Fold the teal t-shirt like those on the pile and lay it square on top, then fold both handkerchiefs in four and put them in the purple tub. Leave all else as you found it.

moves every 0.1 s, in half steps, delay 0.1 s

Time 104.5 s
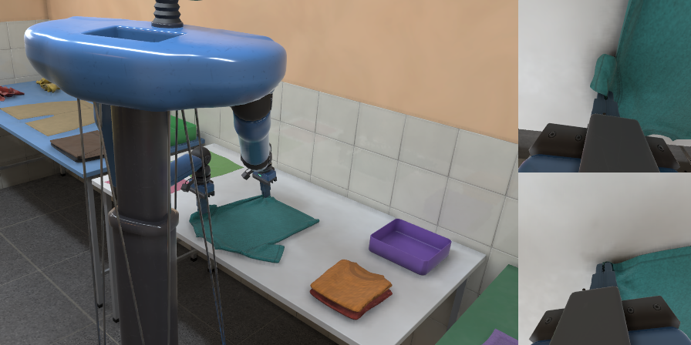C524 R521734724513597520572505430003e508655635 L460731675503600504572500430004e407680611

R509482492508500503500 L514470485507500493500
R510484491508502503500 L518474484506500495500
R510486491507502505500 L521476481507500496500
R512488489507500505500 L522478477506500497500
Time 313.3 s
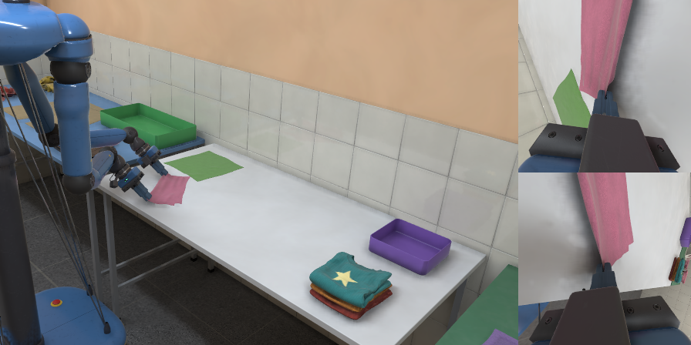C524 R403733699568573495573432494002e364680623 L408733759568573494427568506002e304677717

R477496502499500499500 L477496502500500497500
R477496502500500503512 L476496503501500501518
R476494503500500506500 L476496503500500506500
R477492502501500507500 L477492502500500508500
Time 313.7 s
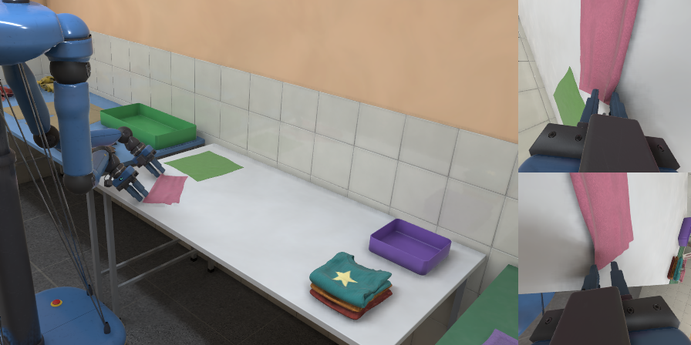C524 R398732700568573494572431494024e364680624 L403732759568573494427569506023e300678715

R482488500502500511500 L482488500501500510500
R487484501502500514500 L489484499501500513500
R494480500501500513500 L494480500502500514500
R499480499501500513503 L499478501502500514503
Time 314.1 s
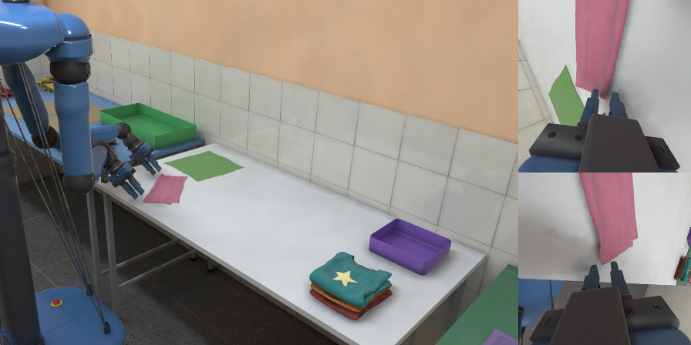C524 R393730700562578495578437493024e364680623 L399730760563578494422563506023e299678714

R501480499501500513500 L501478501501500513500
R503478500501500510500 L504478502501500510500
R503482500501500507500 L503484500501500507500
R503488500500500506500 L501488499500500506500
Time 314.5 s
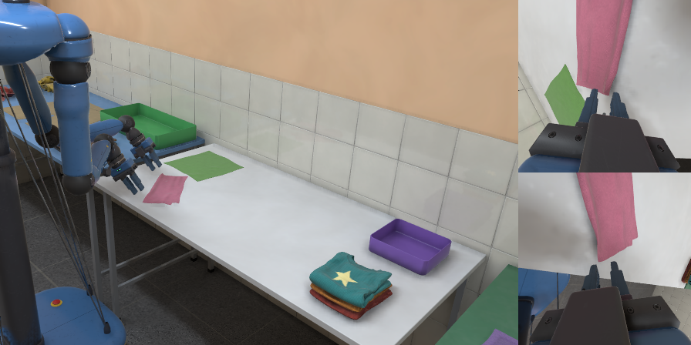C524 R394726700556583496583444493024e364680622 L399725760556583495417556506026e302678716

L501492499
hold
hold
R500498500
hold
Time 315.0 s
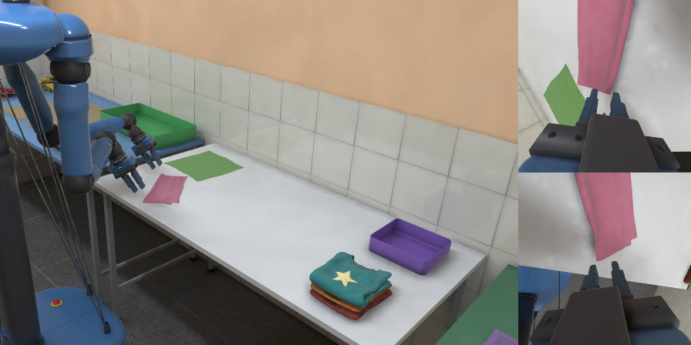C524 R394723700553585496584447493027e364680623 L399723760553585495415553506026e303677716

hold
hold
R510500499501498504500 L507500499501500504500
R521500500501498510500 L513500499501500510495
R534502502501496516500 L520502498501500516500
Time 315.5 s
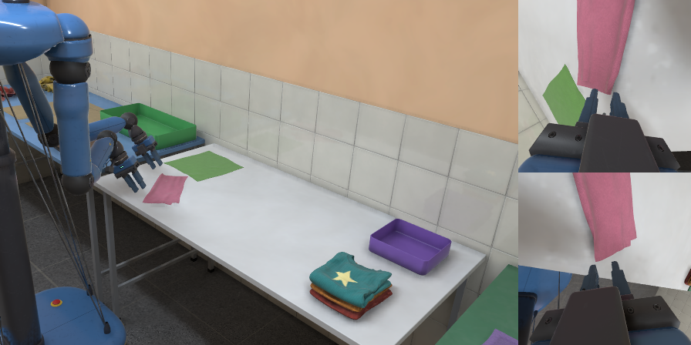C524 R395723700552585496585448494027e364680622 L400723760552585496415552507026e304677717

R544502504500494518497 L524504497502502520492
R548502502500492521500 L529502496503502521500
R548500502500492521500 L528502499503500521491
R547500504500494521500 L527504497502500523500
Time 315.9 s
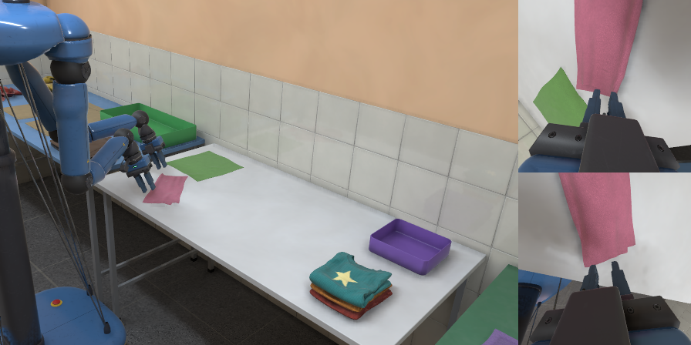C524 R405724700537593499593463498027e362680624 L406724759537593497408538508015e313674721

R545502505499494523500 L527504497503500524497
R545504505499490523500 L528504499504500523500
R545506505499488523500 L530506497503500521500
R544510506497488521500 L530508497500500521500
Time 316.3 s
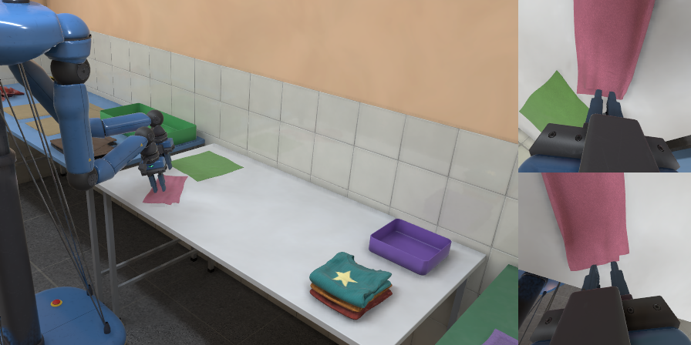C524 R415725702520598500598480504024e364680631 L412725759521598499403521509012e326667724

R544514506499488520500 L527512497500500521497
R542518508499488520500 L527514497502500520500
R539520508498490518500 L527516497503500519500
R532516506498492515500 L523514498503500516500
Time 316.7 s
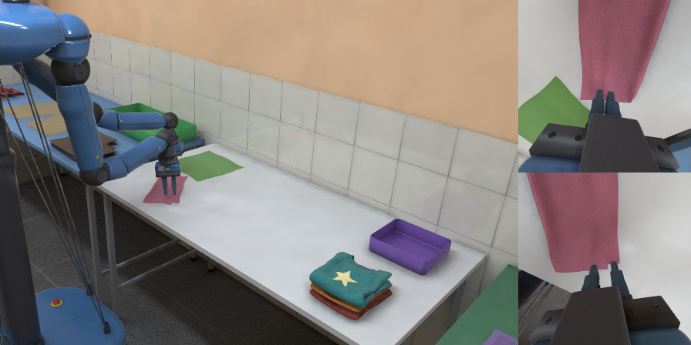C524 R425728703504600500599496514024e371679640 L418728758505600500400505509007e341656728

R522512504499494511500 L514510498502500511500
R510506502 L503504497500500506500
R503500500500498500500
hold
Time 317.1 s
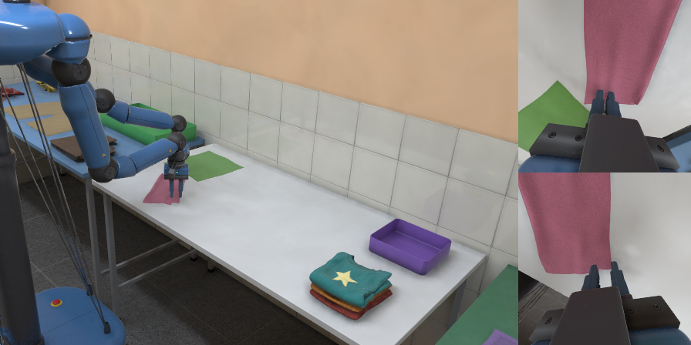C524 R429731704497600500598503517024e377678645 L421730758497600501400497509007e353643730

hold
R497504500 L494504500
R494508500 L487510498
R494510500 L487516498
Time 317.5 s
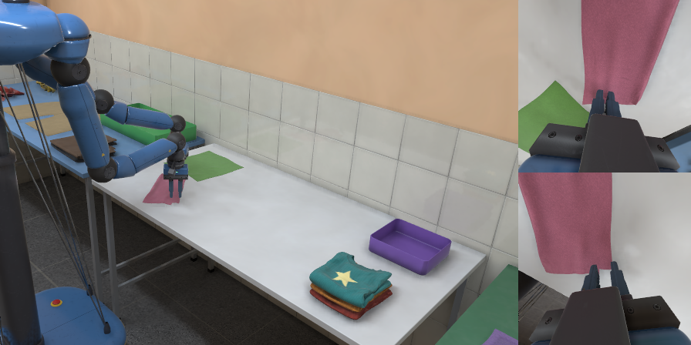C524 R429731704498600500598503518024e377678645 L420731758498600500400498509007e352644730

R497512500 L490516498
R499516501 L496516501
R500518500 L499518501
R500514500 L500512500
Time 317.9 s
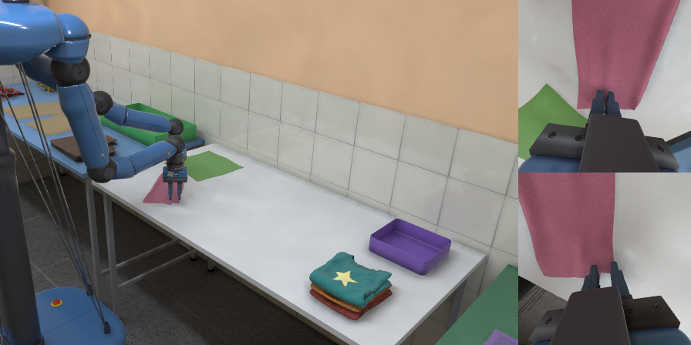C524 R428734704498600500598502518024e376678645 L418734757498600500400498509007e351645730

R500510500500502500500 L499508499
hold
L500500500500500500497
hold
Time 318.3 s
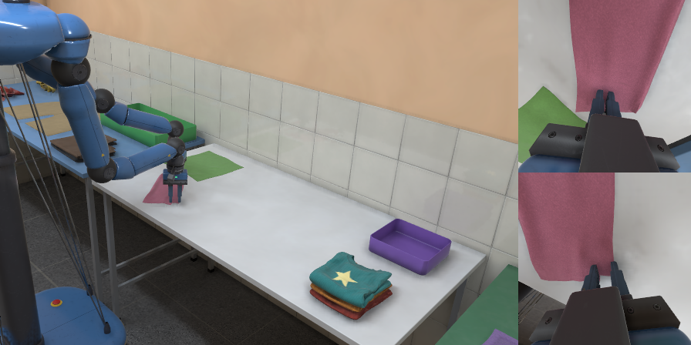C524 R428736704497600500599503517024e376678645 L418736757498600500400498509007e353643730

hold
L500500500500500500507
hold
hold
hold
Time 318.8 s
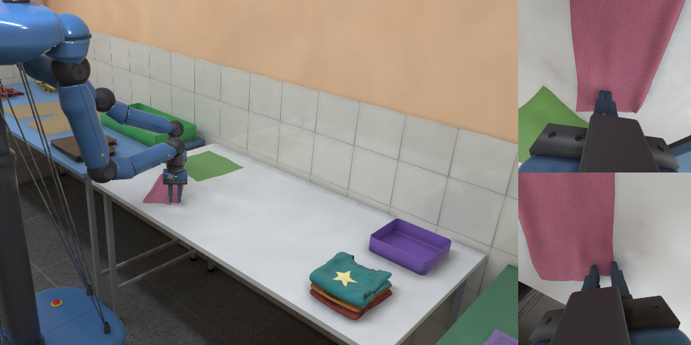C524 R428736704498600500599503517024e376678645 L419736758498600500400498509000e353642731

R500500500
L500502500
R500500500 L500504500
R500502500
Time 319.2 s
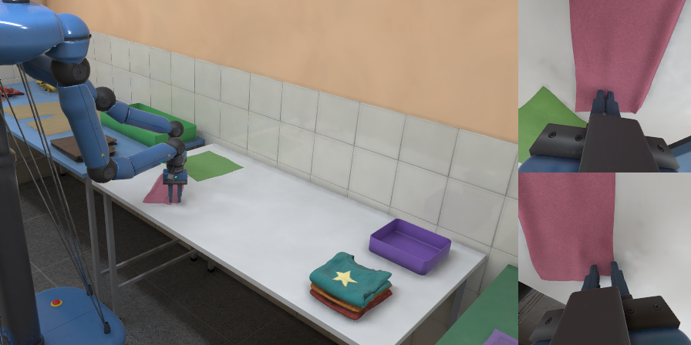C524 R428736704498600500599503517024e376678645 L419736758498600500400498509006e354641731

R500502500500500500497 L497504500500500500511
L493504498
R503500500500500500496 L489502499499500501510
L484502501
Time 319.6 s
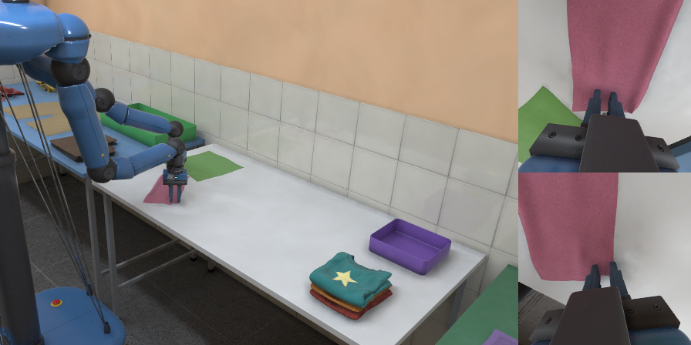C524 R428737704498600500599503517020e376678645 L418736757498600500400498509023e353642731

R504502502500500500497 L484502501500500500511
L484502501
R503500500500500500497 L487502501500500500511
L487500501
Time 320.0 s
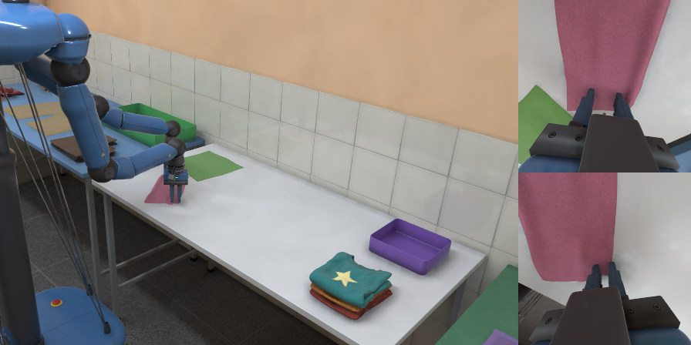C524 R429737704497600500599503517014e377678645 L415736758498600500400498509044e347650729

R503502500500500500497 L487502501500500503510
R503502500 L487502501
R503502500500500500497 L486502499500500500511
R503502500 L486504499
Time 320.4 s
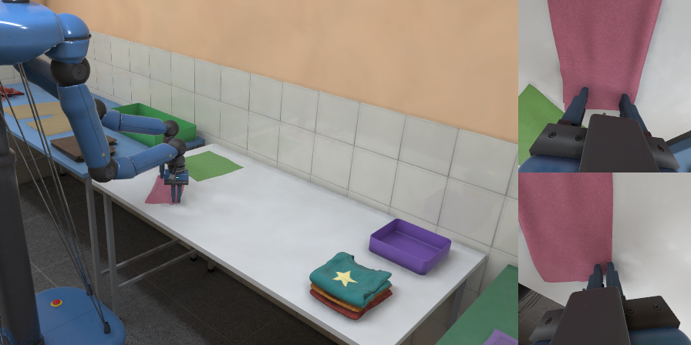C524 R429737704497600500599503517006e377678645 L413736758497600500400497509065e344653729

R503502500 L487502501500500500511
R503502500 L486502502
R503502500 L487502501
hold
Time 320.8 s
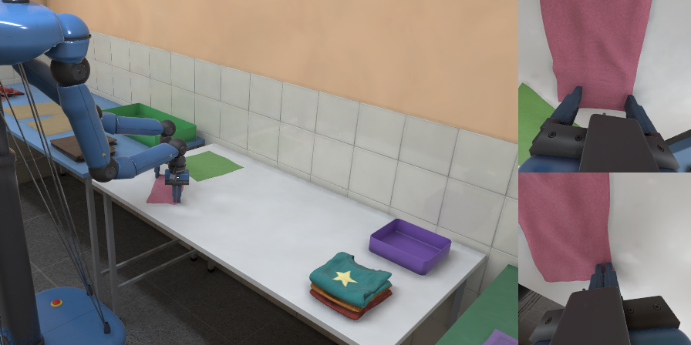C524 R430737704497600500599503517006e377678646 L410736758498600500400498509080e340657727

hold
hold
R500488500499498499505 L500490500
R500474500499498496513 L500476500500496500495
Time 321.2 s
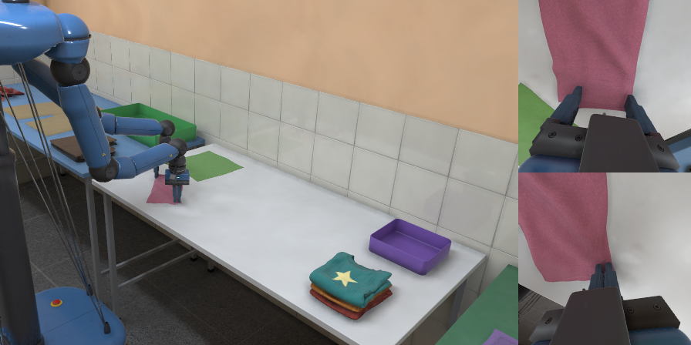C524 R430737704497600500599503517006e378678646 L409736758498600500400498509080e339658727

R497466503502492496500 L500466500499486499500
R494466508503484497520 L496466501497476497489
R494470514503478497500 L489472502499470496500
R495476518503476500509 L483478502500466497485
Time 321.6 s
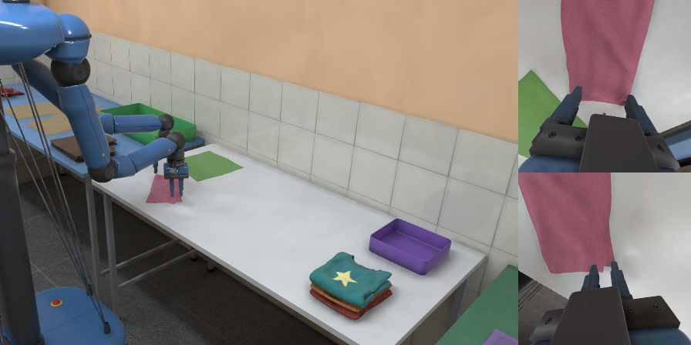C524 R430729706500600501597500526026e377678645 L409729758500600499400500496075e337660727

R495480524503476500500 L476482503499464499500
R494484527503476500506 L474484504497464497495
R494486529503476500500 L469486504497464497500
R494488532503476500507 L467488505499464499496
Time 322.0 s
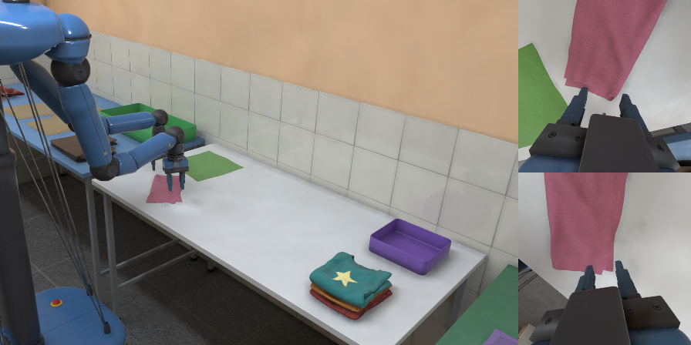C524 R428725711500600503590499543039e378677647 L403725759503600498405502469060e331664725

R493490534503476500500 L466490504499464499500
R491494535503476500506 L467492503499466499496
R490496536504476499500 L467496500497466500500
R487498536503474500500 L469498498497464500500
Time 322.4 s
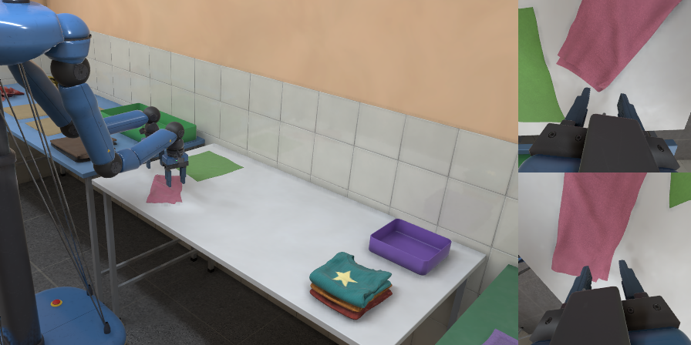C524 R427724719499600505580498559052e380676652 L396723760504600498417503444052e324669724

R484498539500470500500 L469498498499464499500
R482498543500466500500 L469500496499464499500
R479500548500464503500 L468502494497464500500
R475502553500464503500 L466500493499464501500
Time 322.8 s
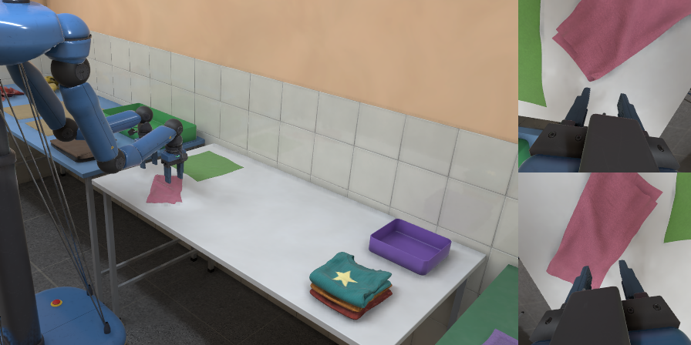C524 R424723726498600505567497575052e381674657 L390723759506600498433503425052e317672722

R472502555499466501500 L467500490499464501500
R470500557499464501500 L465502488499464501500
R466500555499464501500 L467502490497466500500
R463502552500464503500 L469502490497466500500
